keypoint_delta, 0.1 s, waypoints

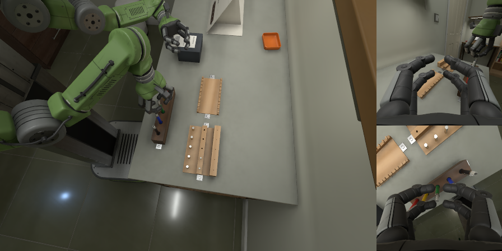R -129 563 309, 10 99 -9, -66 0 -75, 13, tips 18 -14 130, 18 14 130, -18 14 131, -18 -14 131. L -52 527 551, 44 0 -90, -90 0 -44, 18, tips 18 17 147, 18 -17 147, -18 -17 147, -18 17 146. Base. Camera 716, -4 93 37, 100 5 0

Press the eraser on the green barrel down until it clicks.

R508502484474503517480502524t500500500i500500500m500500500r500500500 L500500500504501503495501499t500500500i500500500m500501500r500501501 B500500500
